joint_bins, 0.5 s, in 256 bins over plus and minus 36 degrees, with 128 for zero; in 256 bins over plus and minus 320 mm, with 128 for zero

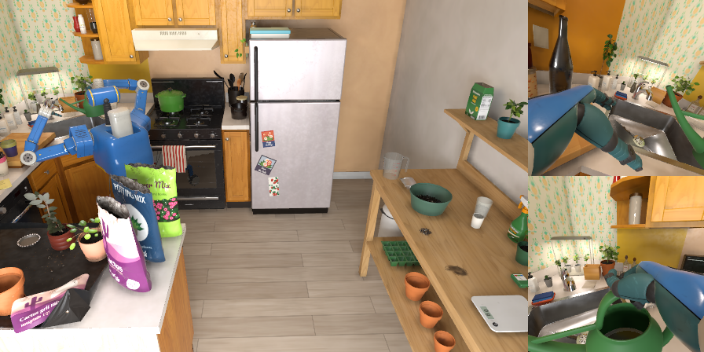R joints 125 70 -74 117 -106 89 -50, 532 -82 310, 58 41 -70, 71 -68 19, 0, tips 49 76 96, 20 42 81, 4 41 51. L joints 34 69 25 137 77 -89 101, 453 228 237, 44 -73 -53, -87 -48 -6, 96, tips 15 12 123, 21 -106 124, 4 -106 125. Torso joints 455. Base. Camera -2429 1098 1150, 59 -65 -48, -74 -68 0

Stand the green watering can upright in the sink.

127 131 128 129 128 127 127 0 128 128 128 128 128 128 128 128 128 131 130 125 128 128 128 130 255 128 128 128 128 128 128 128 128 128 128 125 129 136
